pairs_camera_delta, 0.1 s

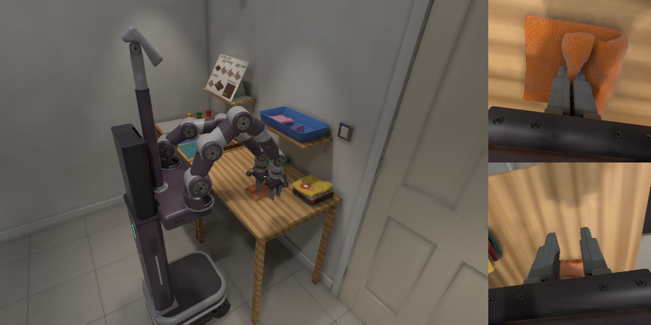R 153 163 1345, 2 83 56, -84 32 -44, 30. L 86 148 1574, -3 87 50, -50 -44 74, 8. Base. Camera 951, 2 -86 -50

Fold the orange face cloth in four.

R: position x=+0 y=+0 z=+0 | L: position x=+1 y=+0 z=-3 rotation rx=+0.2 ry=+0.2 rz=-0.4 grip=+15 | base forward=+0 left=+0 turn_left=+0.0
